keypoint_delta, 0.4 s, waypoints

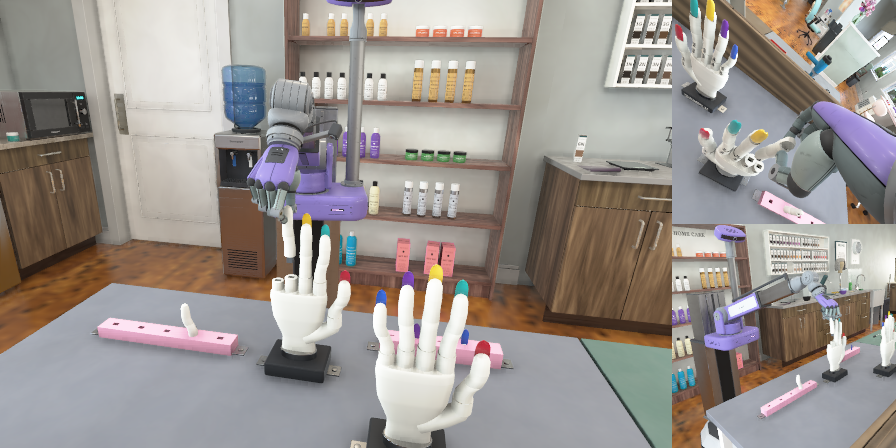R -83 225 662, 3 100 3, -21 4 -98, 0, tips 18 33 104, 18 61 104, 7 32 70, -8 29 65, -17 31 57. Base. Camera 1317, 1 32 95, 100 -3 0

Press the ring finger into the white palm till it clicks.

R502502499500500500500500500t500505497i501493496m500500501r500500499l501500501 B500500500
